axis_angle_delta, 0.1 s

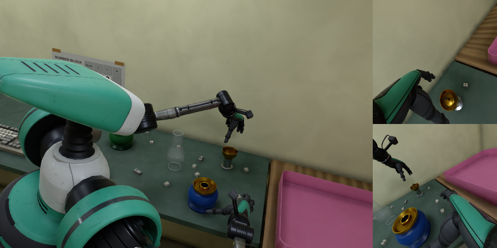R 527 -36 92, 1 86 -50, 100 -2 -1, 96, tips 15 -36 106, 21 130 107, 4 130 108, -13 131 105, -30 123 86. L 763 213 175, 1 0 -100, -95 -32 -1, 96, tips 15 12 123, 24 -106 124, 6 -107 125, -10 -40 66, -22 -39 59. Base. Camera -111 -606 868, 52 70 -49, 83 -55 11

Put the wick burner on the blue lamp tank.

right position: 0.0 0.0 0.0; thumb: 0.0 0.0 0.0; index: 0.0 0.0 0.0; middle: 0.0 0.0 0.0; ring: 0.0 0.0 0.0; little: 0.0 0.2 -0.3
left position: 0.0 0.0 -0.4; gripper: 9.5; thumb: 0.0 -0.7 0.1; index: 0.0 0.7 0.1; middle: 0.0 0.5 0.0; ring: 0.0 0.0 0.0; little: 0.0 0.0 0.0
base: 0.0 0.0 0.0
